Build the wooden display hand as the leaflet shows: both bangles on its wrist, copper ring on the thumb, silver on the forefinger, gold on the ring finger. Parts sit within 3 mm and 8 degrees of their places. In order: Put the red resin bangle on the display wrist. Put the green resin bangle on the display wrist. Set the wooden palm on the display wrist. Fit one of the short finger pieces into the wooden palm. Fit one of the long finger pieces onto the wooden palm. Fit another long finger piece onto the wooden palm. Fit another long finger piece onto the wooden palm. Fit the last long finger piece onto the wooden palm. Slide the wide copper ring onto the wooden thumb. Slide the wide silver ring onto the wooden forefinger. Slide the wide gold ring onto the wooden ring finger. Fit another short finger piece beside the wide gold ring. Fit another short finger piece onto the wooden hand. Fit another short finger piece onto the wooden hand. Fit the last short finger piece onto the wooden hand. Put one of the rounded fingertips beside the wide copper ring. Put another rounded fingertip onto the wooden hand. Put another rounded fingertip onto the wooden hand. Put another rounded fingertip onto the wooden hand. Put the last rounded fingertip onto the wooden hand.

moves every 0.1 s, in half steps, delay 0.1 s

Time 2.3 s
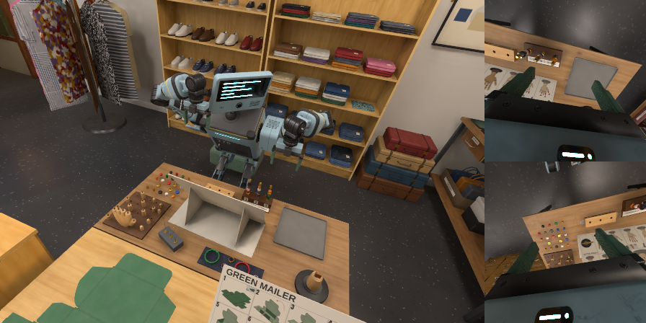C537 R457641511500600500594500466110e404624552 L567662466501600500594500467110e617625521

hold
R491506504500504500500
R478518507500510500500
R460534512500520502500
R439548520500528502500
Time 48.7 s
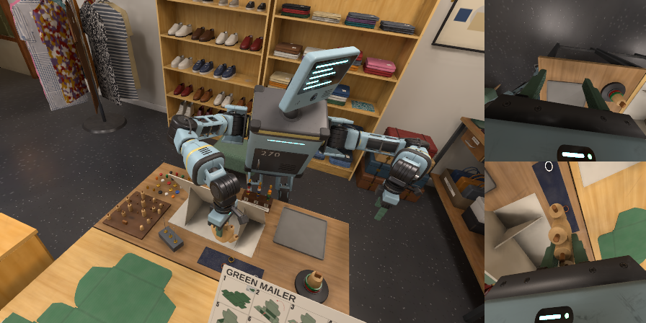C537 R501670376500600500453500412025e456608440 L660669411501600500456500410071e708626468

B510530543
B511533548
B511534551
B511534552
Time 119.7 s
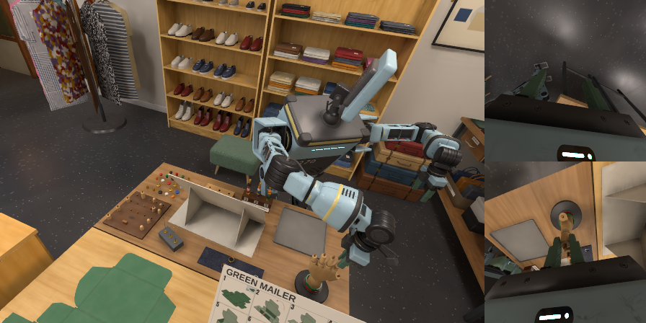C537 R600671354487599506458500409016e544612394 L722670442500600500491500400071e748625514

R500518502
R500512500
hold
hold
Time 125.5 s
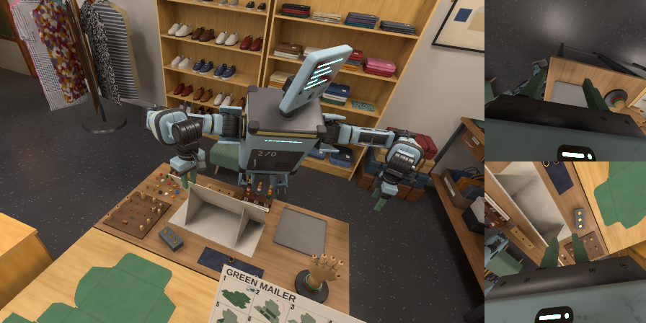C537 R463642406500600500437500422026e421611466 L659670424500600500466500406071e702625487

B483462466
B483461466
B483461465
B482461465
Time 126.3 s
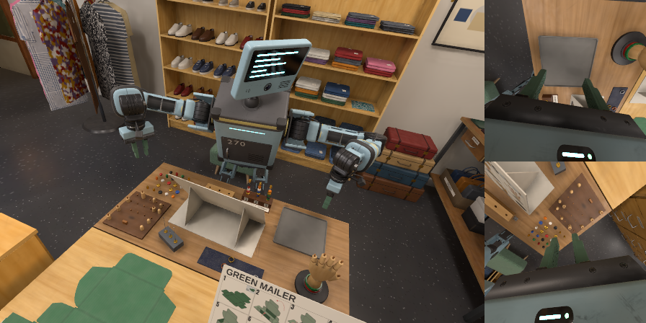C537 R409642445500600500422500437026e380611512 L604670421500600500447500415071e659625473

B483462466
B483462466
B483462466
B483463467
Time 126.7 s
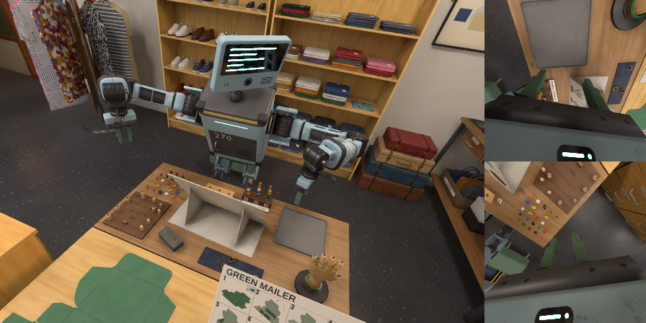C537 R386642468500600500416500446026e364611538 L577670424500600500439500421071e637625470

B484465469
B485466470
B486467470
B486468472
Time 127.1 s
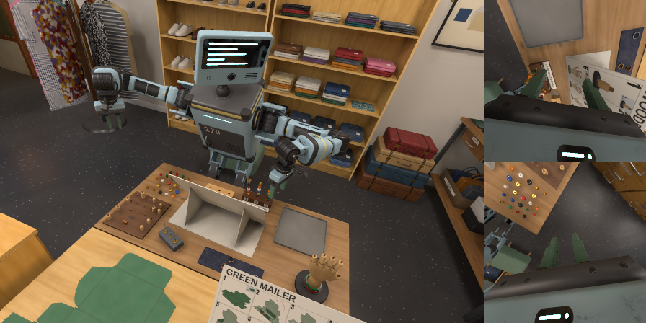C537 R366642492500600500411500454026e351611563 L552670429500600500431500427071e617625469

B487470473
B487472475
B488473476
B489475478
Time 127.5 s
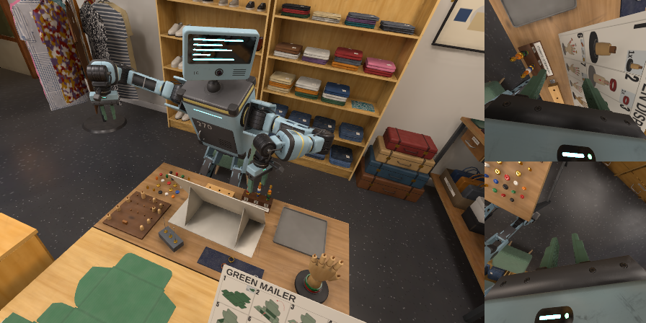C537 R351642513500600500408500461026e342611585 L531669435500600500426500433071e599625470

B491477480
B491479482
B492482484
B493484486
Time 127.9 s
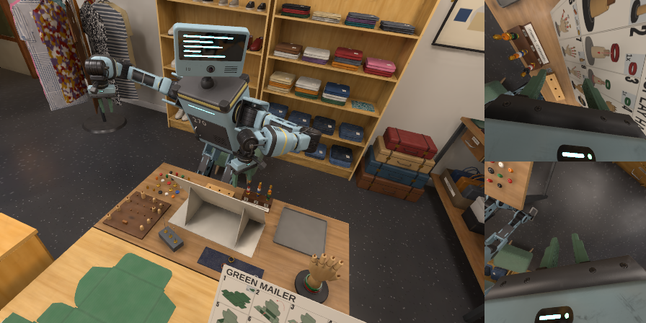C537 R341642530500600500406500467026e336611603 L516670441500600500422500438071e586625472

B494486487
B495488489
B496491492
B497493495
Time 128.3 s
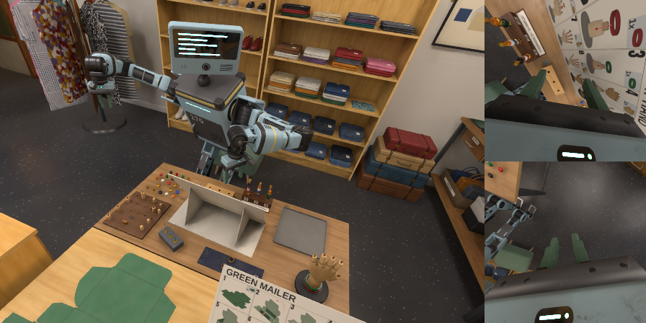C537 R335642541500600500404500471026e334611614 L506669445500600500419500441071e577625473

B499496496
hold
hold
hold
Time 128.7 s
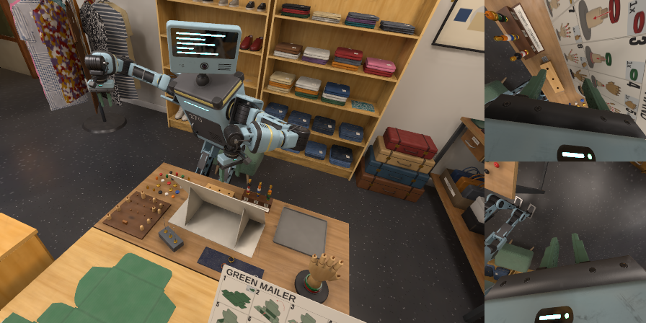C537 R333642545500600500404500472026e333611617 L504669447500600500418500442071e575625474

hold
hold
hold
hold
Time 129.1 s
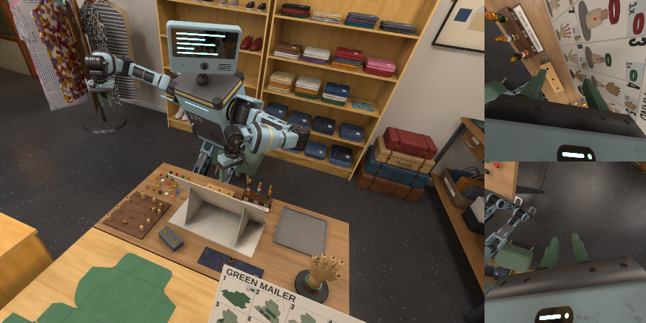C537 R334642544500600500404500472026e333611617 L504670447500600500418500442071e575626474

L482502508500498500460
L460504519500494500460
L435508529500490500460
L414512538500488500473
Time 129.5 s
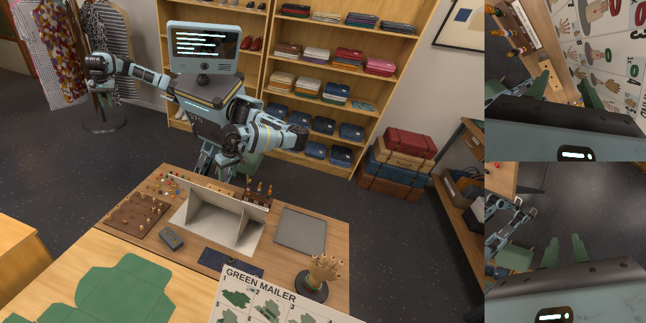C537 R334641544500600500404500472026e333611617 L500670448500600500420500440053e572625471

L405514542500486500500
L400514544502486500500e412478455
L398512542502486500500e410474456
L398512536500486500500e401480460
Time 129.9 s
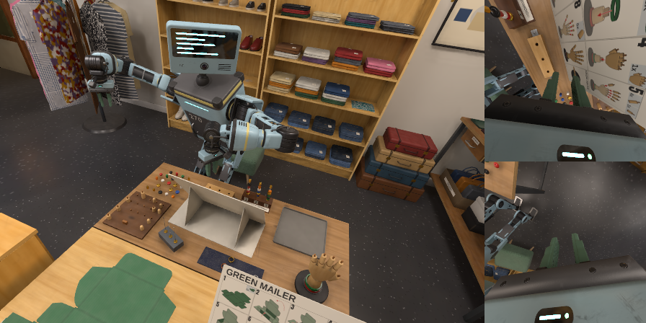C537 R333642544500600500404500472026e333611617 L480673457501600500426500433026e556621461

L397514529500486502500e397486467
L395516523500486502500e393490475
L393514514500486502500e393496483
L393514508502486500500e393498489
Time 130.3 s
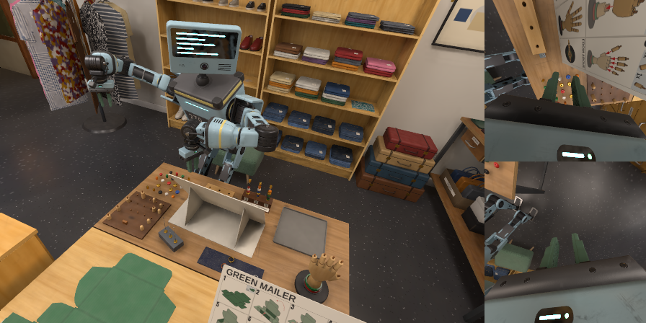C537 R334642544500600500404500472026e333611617 L457676464501600500434500425026e533617454

L393514499502486500500
L393514491500486500500
L393512483500486502500
L394516477500486502500
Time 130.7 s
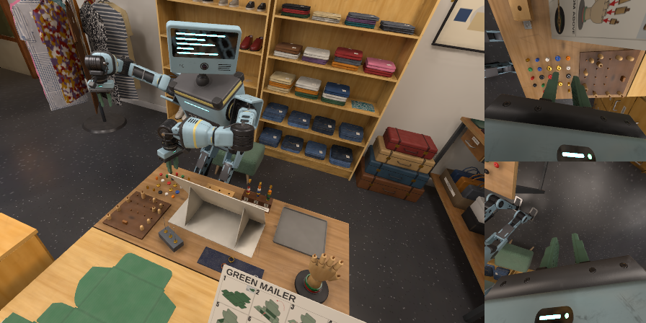C537 R333642544500600500404500472026e333611617 L434679464501600500442501418026e509618453

L397520476500486502500
L399528476500486502500e406518529
L407544476500486502500e407524534
L421560478500488502500
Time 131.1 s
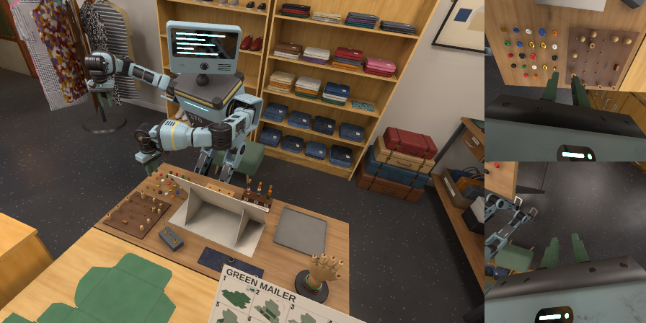C537 R334641544500600500404500472026e333611617 L411684459501600501451501413026e487622458

L454576486500492502500
L482582491498496501500
L500574494
L501556496
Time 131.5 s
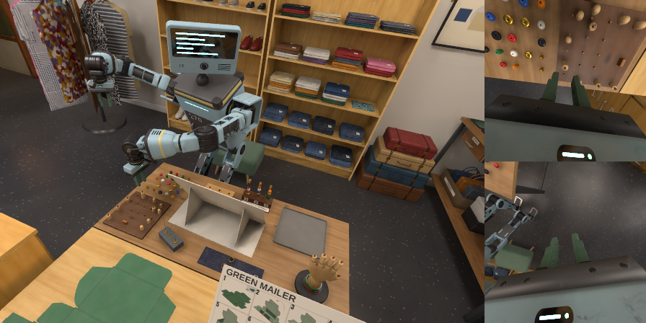C537 R333642544500600500404500472026e333611617 L400699456501600500457501410026e475631463

L500530498
hold
hold
hold
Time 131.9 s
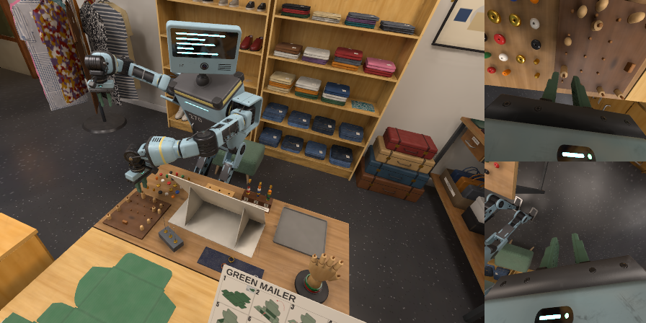C537 R333642544500600500404500472026e333611617 L400707456500600500457500410026e475636463

hold
L495520503
L492538508500498500500
L494548507e487522509
L498544501e492518508
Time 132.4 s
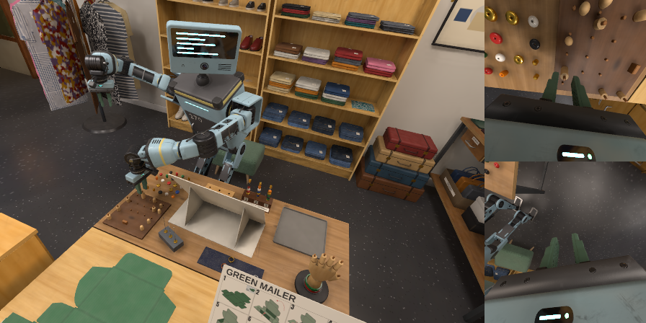C537 R334642544500600500404500472026e333611617 L399711457500600500458500409026e474638464

L500530500
hold
hold
hold
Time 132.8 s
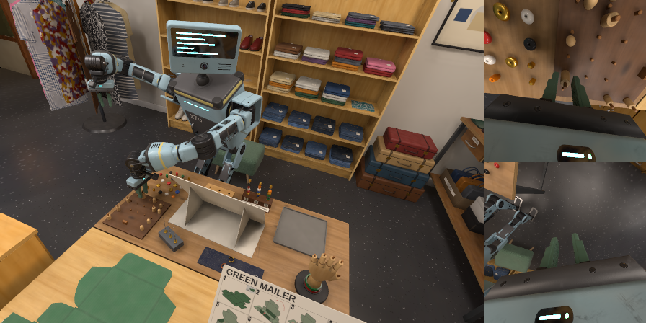C537 R334642544500600500404500472026e333611617 L399717457500600500458500409026e472641465

L500500500500500500474
hold
hold
hold
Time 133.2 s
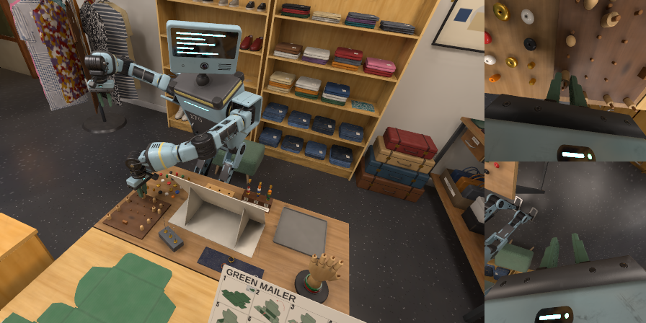C537 R333642544500600500404500472026e333611617 L399717457500600500458500409016e472641465

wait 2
L500480500
L500458500501500502500
L504432501503500505500
L510414502503500505500
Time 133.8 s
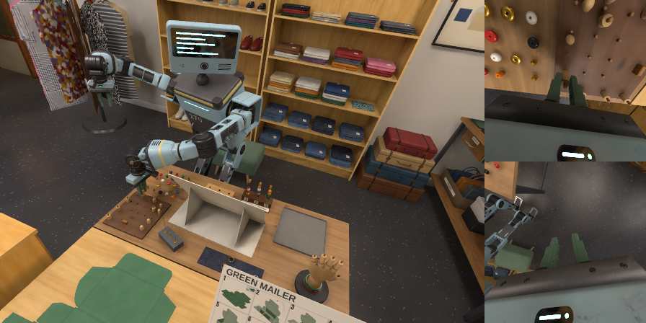C537 R333642544500600500404500472026e333611617 L399711457499600500458500409016e473639464

L521402505503500505500e539440477
L532402510504500507500e550440474
L546406512504502507500e567448472
L561412513504502507500e577458472
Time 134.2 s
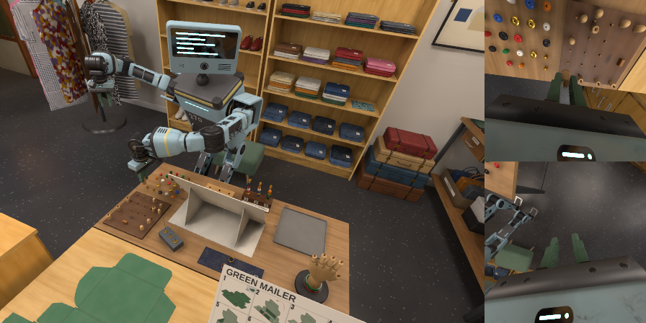C537 R333642544500600500404500472026e333611617 L404690458494600502458499409016e482627459

L572422516504500507500e589460475
L580432518505500505500e592466480
L588444519505500505500e599474484
L594452520504500507500e608482489
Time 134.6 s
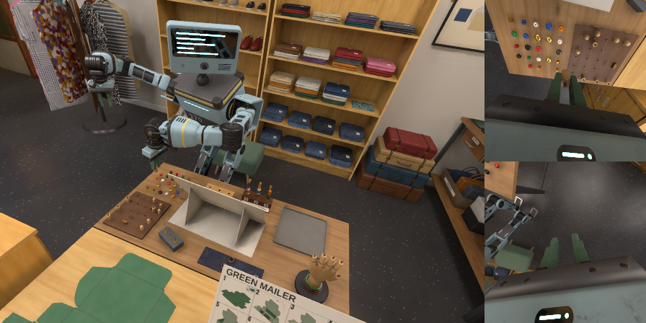C537 R334642544500600500404500472026e333611617 L420674462488599505458499409016e501618454

L598462519506500508500e609490495
L601468518507500506500
L604474514505500505500
L605478508504500507500
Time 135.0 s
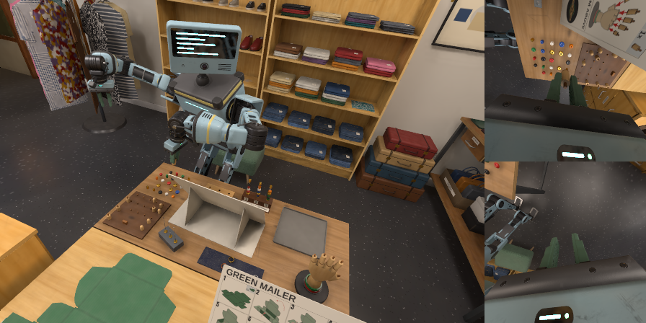C537 R334642544500600500404500472026e333611617 L441666466482598508458500409016e525616453

L607484503504500507500
L606490498505502505500
L607496492505502505500e616522548
L604502488504500507500e613522558
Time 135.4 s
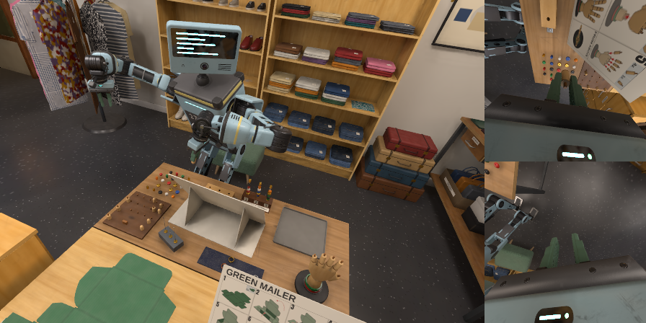C537 R334642544500600500404500472026e333611617 L464662466476597511457500410016e550619458

L604508481504500507500
L603514477505500505500
L602520473505500505500
L597522467502500507500
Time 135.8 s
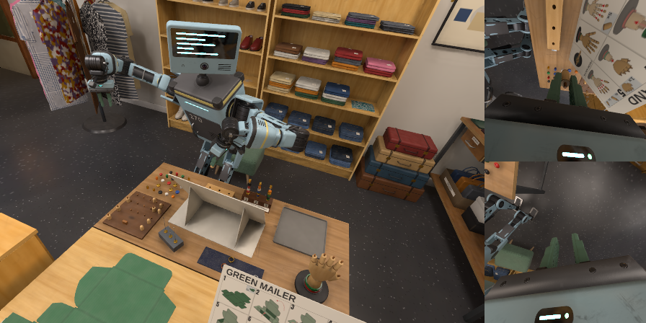C537 R334642544500600500404500472026e333611617 L487664462471595514457500409016e573626472

L598524465502500507500
L598526465502500507500
L595526467504500507500
L588524469505500505500
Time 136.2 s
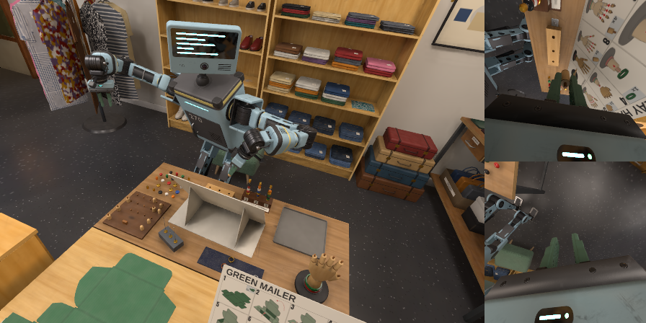C537 R334642544500600500404500472026e333611617 L508669455465592516457500410016e588632488

L570518475501500504500e522512537
L548514483501500502500e514510524
L523508491e507506512
L507502496500500500500e503500503
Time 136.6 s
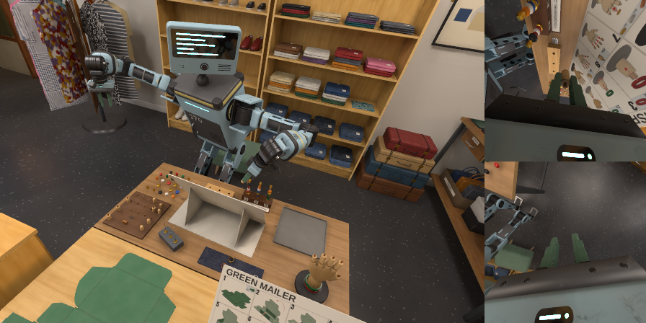C537 R334642544500600500404500472026e333612617 L522673451462591518457501410016e593634497

Le502500500
hold
hold
hold
B500502500
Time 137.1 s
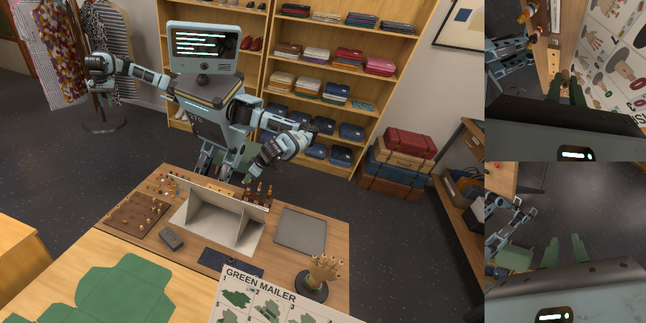C537 R334642544500600500404500472026e333611617 L522673450462591518457500410016e593634498

B501504500
B501507500
B502510501
B502513501
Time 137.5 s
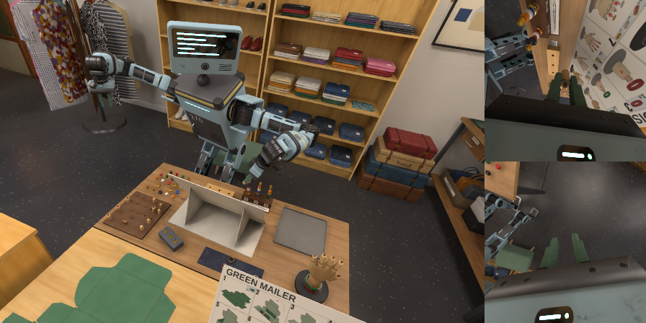C537 R335642543500600500404500472026e334611616 L524673449462591518457500410016e594634497

B503516501
L500500500 B503518500
B504521501
B504523501
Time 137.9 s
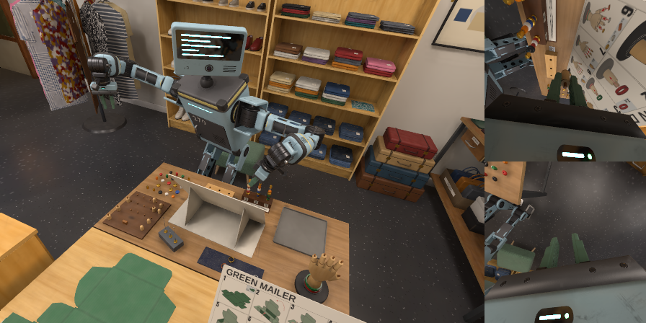C537 R340642538500600500404500472026e339611611 L529673444462591518458500409016e600634492

B504525501
B505528501
B505530501
B505532501
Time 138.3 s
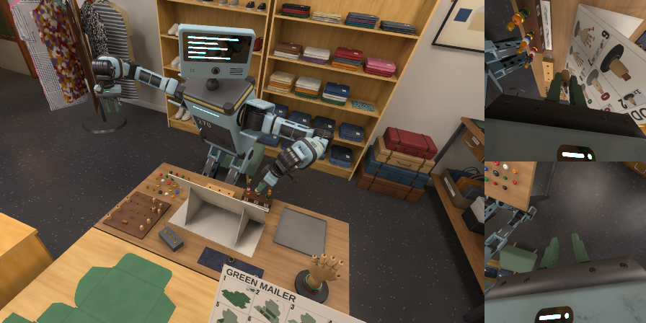C537 R349642529500600500404500472026e347611603 L538673437462591518458500409016e608634485

B506533501
B506535502
B506536502
B507537502
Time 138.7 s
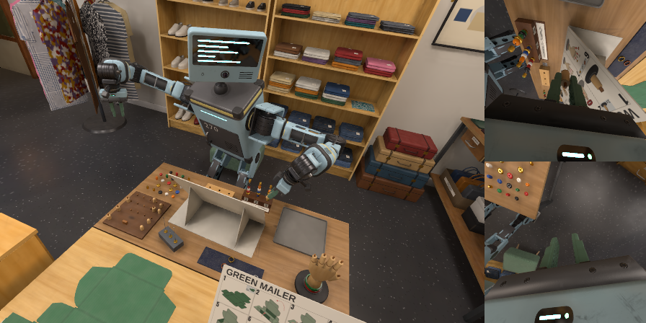C537 R360642519500600500404500471026e358611593 L550673427462591518458500409016e619634476

B507538501
B507539501
B507539502
B506539502
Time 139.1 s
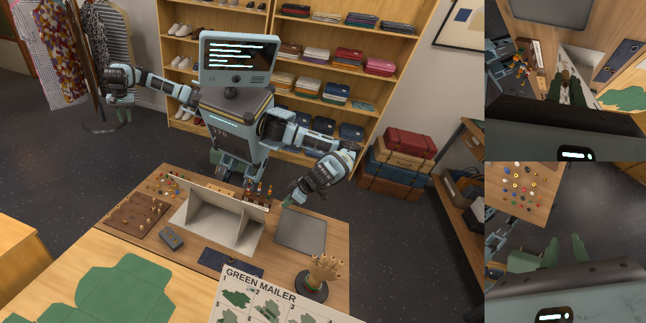C537 R373642506500600500404500471026e370611581 L563673415462591518459500409016e632634465

B506540502
B507540501
B507539501
B507539502
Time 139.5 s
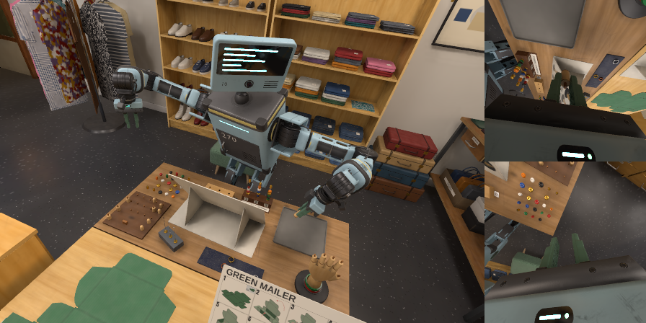C537 R387642494500600500405500470026e383611569 L577673404462591517459500409016e646634454

B507538502
B506537502
B506535501
B506534501
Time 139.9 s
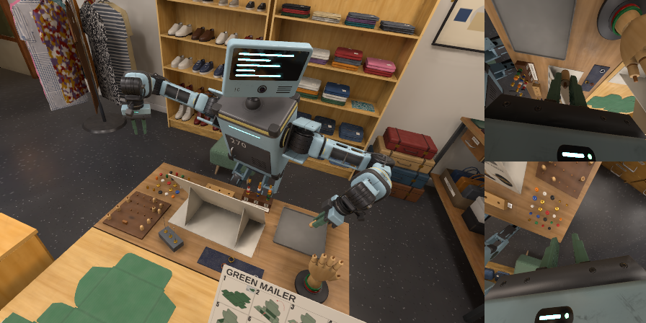C537 R400642482500600500405500470026e395611557 L590673393462591517460500409016e659634443

B506533501
B505531502
B505528501
B505526501
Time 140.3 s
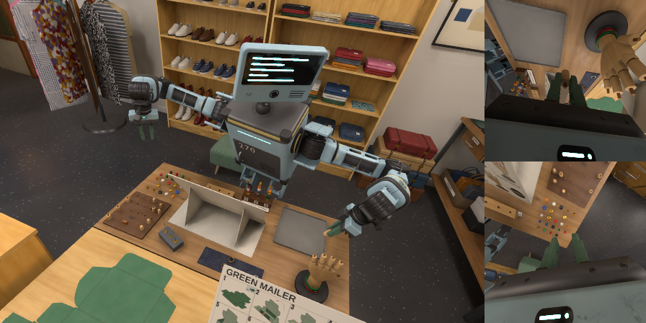C537 R410642472500600500405500469026e406611546 L602673384462591517460500408016e670634434

B504524501
B503522501
B503520501
B503517501
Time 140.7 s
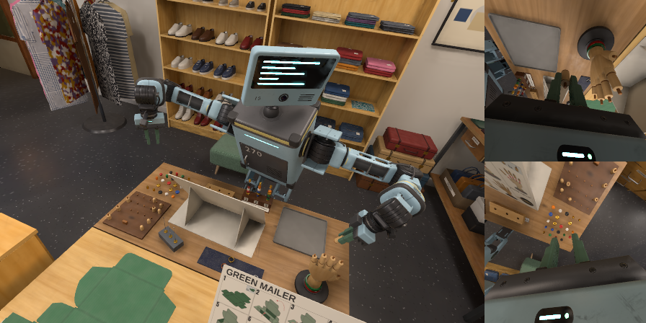C537 R418642465500600500405500469026e414611539 L610673377462591517460500408016e678634428

B503514501
B502511500
B502509500
B501506500
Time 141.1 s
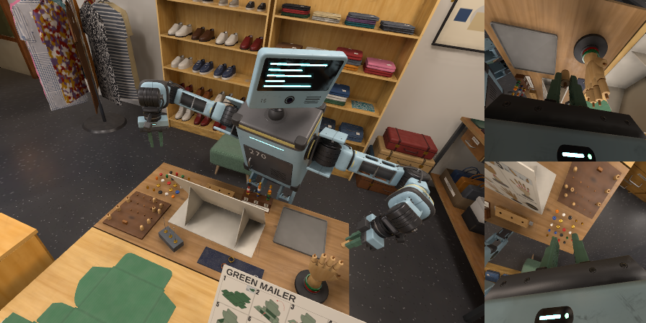C537 R423642461500600500405500469026e419611534 L614673374462591517460500408016e683634424

hold
hold
hold
hold
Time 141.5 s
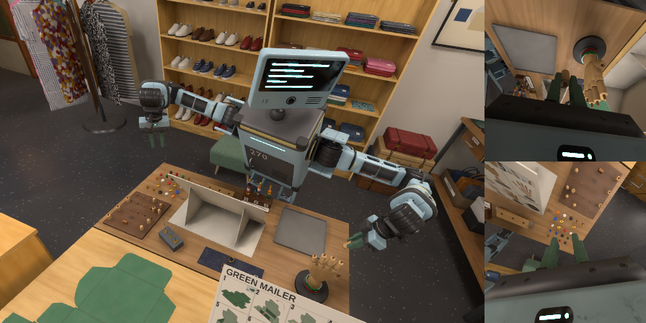C537 R423642461500600500405500469026e420611533 L615673373462591517460500408016e685634423

hold
L500500484501500502500
L498500467501500504500
L496504443502500507500
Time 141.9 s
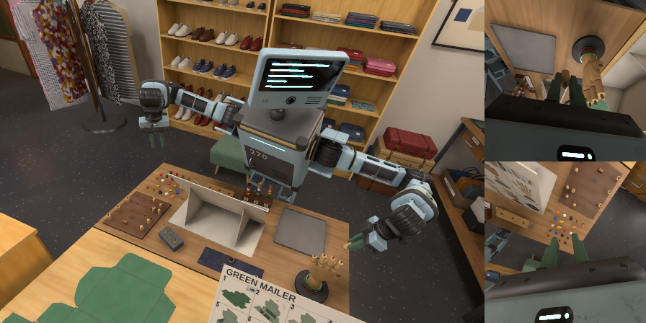C537 R424642461500600500405500469026e420611533 L615673371461590517460500408016e684634422

L493506424503498511500
L491510415505498512500
L489516421503500511500
L484522448502500509500
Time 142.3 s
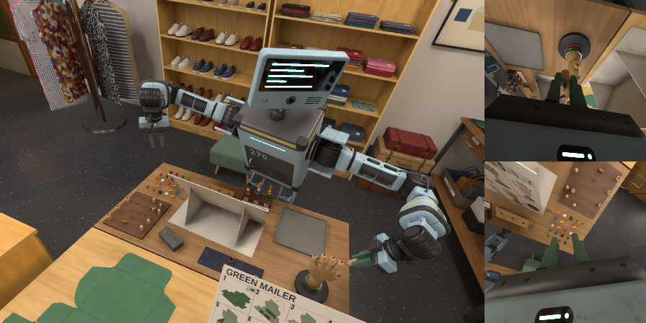C537 R424642460500600500405500469026e420611533 L614675355454586520461501408016e679632412

L485524478
L491516496
hold
hold
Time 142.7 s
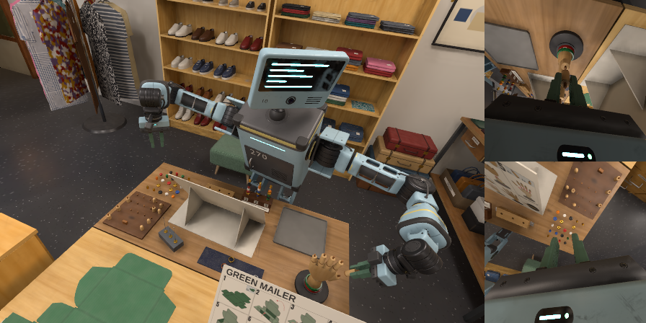C537 R424642461500600500405500469026e420611533 L611679350451585520461500408016e675632406

L500500500
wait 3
L496510501
L489520501500502498500
L487522503
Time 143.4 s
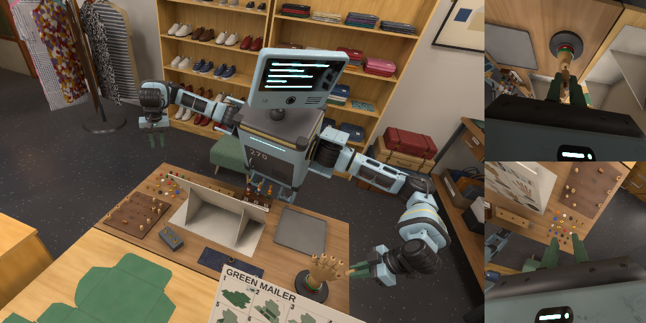C537 R424642461500600500405500469026e420611533 L611680350451585520461500408016e675632406

L489518503
L491516504
L493516502
L493516502
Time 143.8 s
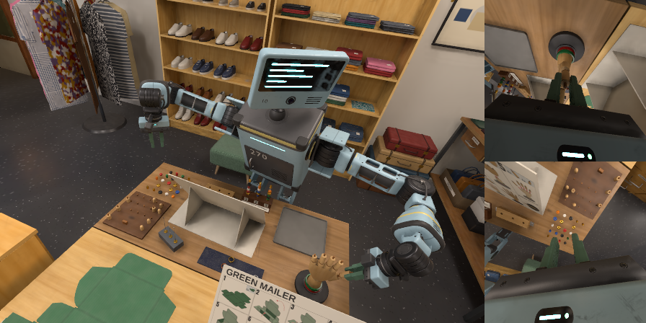C537 R424642461500600500405500469026e420611533 L608684351452585521460500408016e674632405

L491516502
L493510502
hold
hold
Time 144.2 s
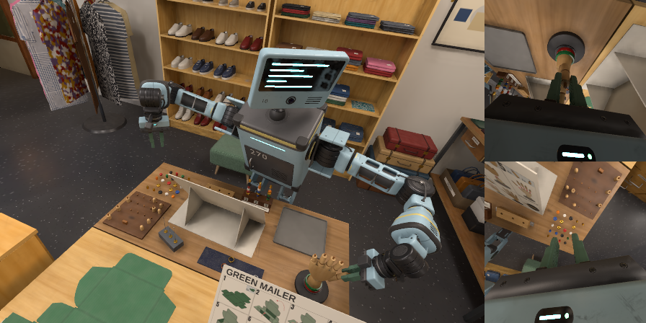C537 R424642461500600500405500469026e420611533 L607687351452585521460500408016e674632405

L500500500
hold
hold
hold
L500500500500500500510
